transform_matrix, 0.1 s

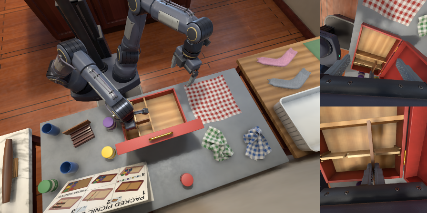R 467 119 898, -1 0 -100, 100 0 -1, 5. L 380 406 1112, 6 -20 -98, 96 26 0, 110. Base. Camera 745 204 1730, -37 10 -93, 30 95 -2
right matrix: -0.001 1.000 -0.005 0.467 1.000 0.001 -0.003 0.119 -0.003 -0.005 -1.000 0.898; gripper: 0.005
left matrix: -0.256 0.965 0.059 0.380 0.944 0.262 -0.202 0.406 -0.210 0.004 -0.978 1.112; gripper: 0.110
base: 0.000 0.000 0.000

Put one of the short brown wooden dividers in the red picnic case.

right matrix: -0.001 1.000 -0.004 0.467 1.000 0.001 -0.002 0.120 -0.002 -0.004 -1.000 0.893; gripper: 0.000
